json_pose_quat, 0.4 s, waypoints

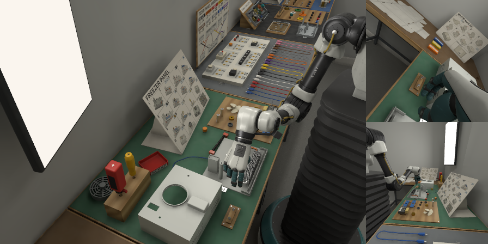R 489 -237 84, 6 4 -100, 96 28 7, 19, tips 15 30 124, 24 64 125, 6 64 125, -10 40 66, -21 39 60. Base. Camera 1110 88 927, -56 -52 -64, -67 75 -3
{"arm": {"position": [0.489, -0.237, 0.084], "rotation": [0.014, 0.597, 0.801, 0.032], "gripper": 0.019, "thumb": [0.015, 0.030, 0.124], "index": [0.024, 0.064, 0.125], "middle": [0.006, 0.064, 0.125], "ring": [-0.010, 0.040, 0.066], "little": [-0.021, 0.039, 0.060]}, "base": [0.000, 0.000, 0.000]}

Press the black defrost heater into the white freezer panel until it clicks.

{"arm": {"position": [0.500, -0.330, 0.115], "rotation": [0.013, 0.383, 0.922, 0.043], "thumb": [0.015, 0.029, 0.125], "little": [-0.022, 0.039, 0.059]}}
